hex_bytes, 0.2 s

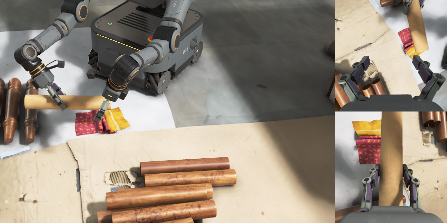R -343 1045 1312, 58 79 -21, 7 -31 -95, 55. L -174 944 1166, -39 90 21, 20 -14 97, 106. Camera 1182, 4 63 78, 100 -6 0

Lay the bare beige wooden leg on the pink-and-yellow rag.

8FF7079BF8D48317B99327FB8007FA800800800000
